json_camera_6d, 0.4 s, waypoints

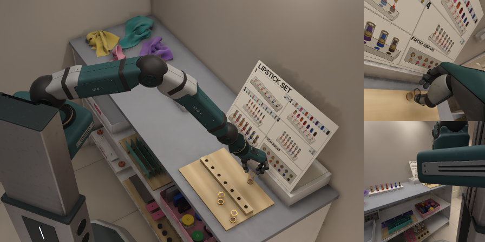R 262 181 1683, -2 70 71, 100 4 -1, 26, tips 15 26 125, 24 67 126, 6 67 126. Base. Camera 1401, 1 -70 -71
{"arm": {"position": [0.262, 0.181, 1.683], "rotation": [0.037, -0.709, 0.704, 0.999, 0.039, -0.014], "gripper": 0.026, "thumb": [0.015, 0.026, 0.125], "index": [0.024, 0.067, 0.126], "middle": [0.006, 0.067, 0.126]}, "base": [0.000, 0.000, 0.000]}

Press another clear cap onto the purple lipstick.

{"arm": {"position": [0.262, 0.197, 1.700], "rotation": [0.037, -0.710, 0.703, 0.999, 0.038, -0.014], "gripper": 0.026, "thumb": [0.015, 0.027, 0.124], "index": [0.024, 0.066, 0.125], "middle": [0.006, 0.067, 0.126]}, "base": [0.000, 0.000, 0.000]}
